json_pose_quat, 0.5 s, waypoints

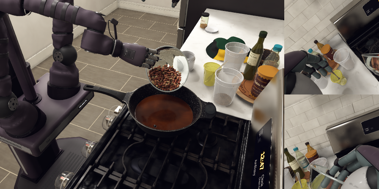R 528 192 256, 31 80 -51, 95 -30 10, 0, tips 15 35 139, 23 53 141, 4 45 138, -12 42 134, -27 53 120. L 479 356 406, 0 0 -100, -100 0 0, 114, tips 15 24 137, 21 -109 141, 4 -109 140, -13 -110 136, -28 -111 118. Camera 830 -597 760, -31 70 -65, 91 41 0
{"right": {"position": [0.528, 0.192, 0.256], "rotation": [0.257, -0.686, -0.534, -0.422], "gripper": 0.000, "thumb": [0.015, 0.035, 0.139], "index": [0.023, 0.053, 0.141], "middle": [0.004, 0.045, 0.138], "ring": [-0.012, 0.042, 0.134], "little": [-0.027, 0.053, 0.120]}, "left": {"position": [0.479, 0.356, 0.406], "rotation": [0.001, 0.707, -0.707, 0.000], "gripper": 0.114, "thumb": [0.015, 0.024, 0.137], "index": [0.021, -0.109, 0.141], "middle": [0.004, -0.109, 0.140], "ring": [-0.013, -0.110, 0.136], "little": [-0.028, -0.111, 0.118]}}

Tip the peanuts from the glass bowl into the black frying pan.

{"right": {"position": [0.528, 0.193, 0.259], "rotation": [0.251, -0.683, -0.537, -0.427], "thumb": [0.009, 0.059, 0.130], "index": [0.019, 0.030, 0.129], "middle": [0.004, 0.040, 0.136], "ring": [-0.011, 0.041, 0.133], "little": [-0.028, 0.053, 0.120]}, "left": {"position": [0.480, 0.355, 0.406]}}
